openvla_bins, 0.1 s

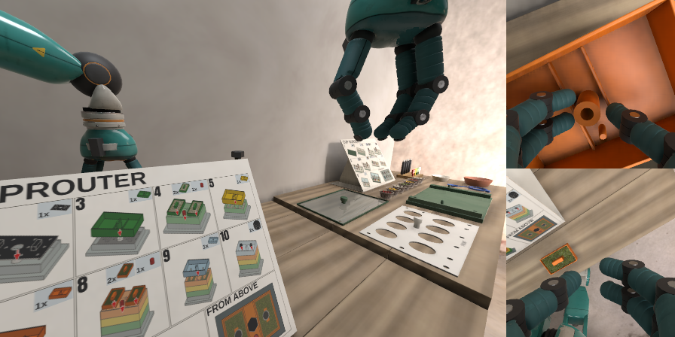R 143 -49 193, 0 98 19, 100 -2 6, 15, tips 0 -17 146, 12 16 146, -12 16 147. L -284 64 361, -5 96 29, 98 -1 18, 26, tips 0 22 145, 12 -21 147, -12 -22 147. Base. Camera 313, 0 -98 -20

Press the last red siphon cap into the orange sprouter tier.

123 135 124 128 138 130 63 128 128 128 128 128 128 128 128 128 126 118 125 128 123 127 53 128 128 128 128 128 128 128 128 128 128 128 128
